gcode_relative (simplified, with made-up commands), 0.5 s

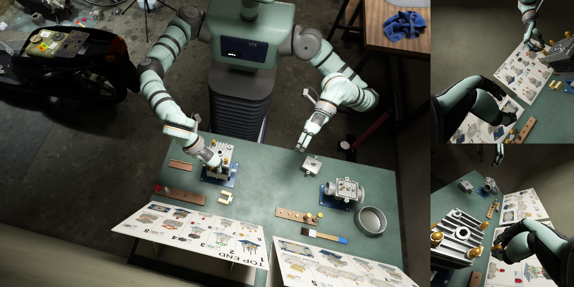R 636 2 207, 1 0 -100, 34 94 0, 6, tips 13 28 104, 21 46 105, 5 47 105. L 508 260 242, 41 -13 -90, -86 26 -43, 37, tips 12 -14 105, 17 -64 105, 4 -64 106. Base. Camera 933 93 969, -45 -12 -89, -24 97 -1

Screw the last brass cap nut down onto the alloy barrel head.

T1 G91 G1 X-84.6 Y31.4 Z21.5 A0.2 B0.2 C8.6 S0.0
T2 G91 G1 X0.0 Y0.0 Z0.0 A0.0 B0.0 C0.0 S37.1
